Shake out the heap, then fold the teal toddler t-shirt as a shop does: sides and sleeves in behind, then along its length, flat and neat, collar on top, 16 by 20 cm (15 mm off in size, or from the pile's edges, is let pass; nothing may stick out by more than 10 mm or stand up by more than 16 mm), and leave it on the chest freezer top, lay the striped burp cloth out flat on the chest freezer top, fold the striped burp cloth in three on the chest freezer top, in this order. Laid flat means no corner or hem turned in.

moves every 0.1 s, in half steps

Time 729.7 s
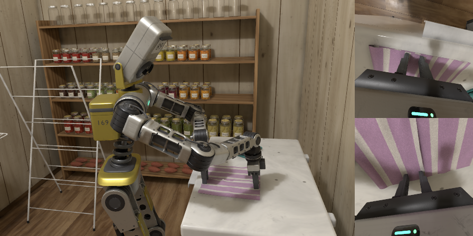C518 R578672538514599503525494597027e516612489 L525672552508600505525493596027e518615622

R500508503494500503500 L503506506493500501500
R500510503489500502500 L501506504490500504500
R500508503489500502500 L501506501489500502500
R499508501491500502500 L501506501491500502500
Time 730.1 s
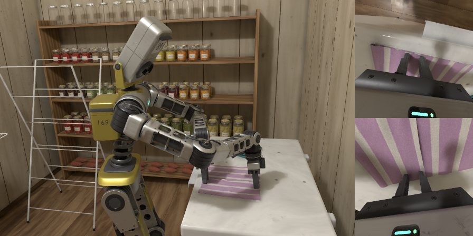C518 R578672538512599496525500597027e518611493 L525672553507600498525501597027e517616626

L501506501496500501500
hold
L500506503
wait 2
R496494498499490501500 L505490509499490501500
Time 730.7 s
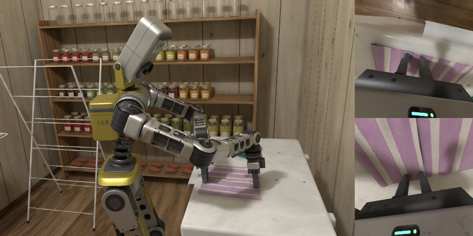C518 R578672539512599495525502597027e518611493 L525672553506600496526503597027e517616627

R490480495497480500500 L511476515497480503500
R490468495499476499500 L513466515494476503500
R489466494499476499500 L512466513494476503500
R486476494500474500500 L520476522497470503500
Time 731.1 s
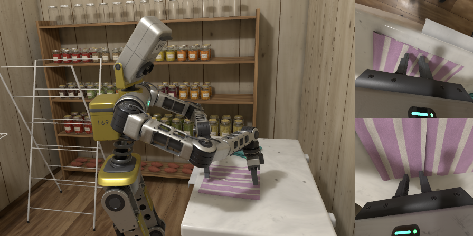C518 R576667538513599496510503599027e518609489 L528666556505600493510506599027e518615631

R483490496499472501500 L527488530497464503500
R480498496499472501500 L531496531497462503500
R480498496499472501500 L530496530497462503500
R482498495499472501500 L530496530497462503500
